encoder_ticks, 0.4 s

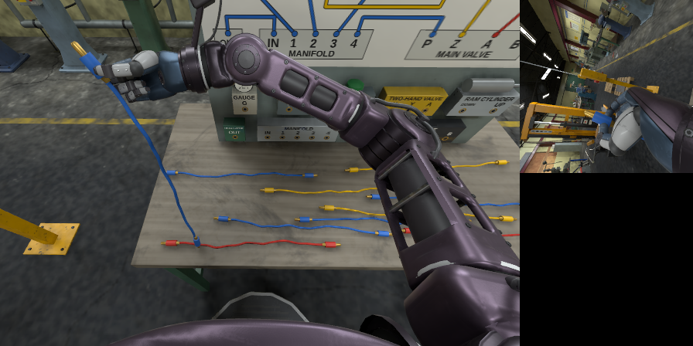R joints 74 13 -66 100 115 -32 85, 385 225 1274, -65 72 24, 59 68 -44, 3, tips 14 28 90, 15 49 92, 5 38 53, -9 36 47, -18 35 43. Torso joints 737. Base. Head 2 56. Camera 122 3 1446, 56 1 -83, 3 -100 0
2888,2196,1298,3181,3351,1683,3019,3,14,28,90,15,49,92,5,38,53,-9,36,47,-18,35,43,737,0,0,2048,2066,2686

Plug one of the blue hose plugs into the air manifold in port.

2888,2198,1299,3183,3352,1683,3019,0,18,52,74,21,25,73,5,37,53,-9,36,46,-18,34,43,737,21,82,2050,2066,2685
